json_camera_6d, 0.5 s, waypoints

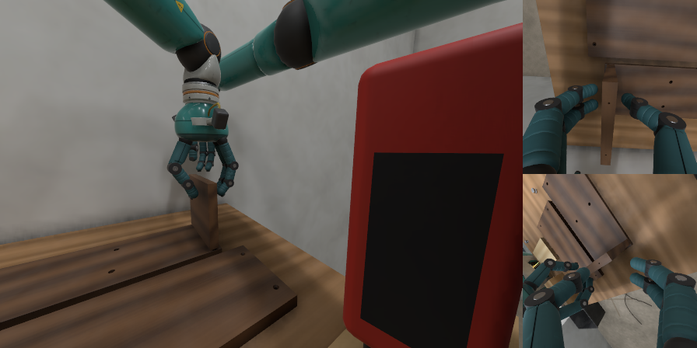R -151 -33 422, 0 95 -30, 2 30 95, 54, tips 0 -36 146, 12 35 147, -12 35 146. L -102 27 324, 1 99 15, -82 9 -56, 31, tips 0 24 145, 12 -24 147, -12 -23 146. Base. Camera 197, 0 -99 -14
{"right": {"position": [-0.151, -0.033, 0.422], "rotation": [-1.000, 0.005, 0.016, 0.017, 0.297, 0.955], "gripper": 0.054, "thumb": [0.000, -0.036, 0.146], "index": [0.012, 0.035, 0.147], "middle": [-0.012, 0.035, 0.146]}, "left": {"position": [-0.102, 0.027, 0.324], "rotation": [0.570, 0.117, -0.813, -0.822, 0.091, -0.563], "gripper": 0.031, "thumb": [0.000, 0.024, 0.145], "index": [0.012, -0.024, 0.147], "middle": [-0.012, -0.023, 0.146]}, "base": [0.000, 0.000, 0.000]}

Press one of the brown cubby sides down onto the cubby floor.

{"right": {"position": [-0.150, -0.007, 0.426], "rotation": [-1.000, 0.016, 0.009, 0.013, 0.281, 0.960], "gripper": 0.053, "thumb": [0.000, -0.035, 0.146], "index": [0.012, 0.036, 0.146], "middle": [-0.012, 0.036, 0.146]}, "left": {"position": [-0.102, 0.093, 0.333], "rotation": [0.569, 0.107, -0.815, -0.822, 0.077, -0.564], "gripper": 0.031, "thumb": [0.000, 0.024, 0.145], "index": [0.012, -0.024, 0.147], "middle": [-0.012, -0.023, 0.146]}, "base": [0.000, 0.000, 0.000]}
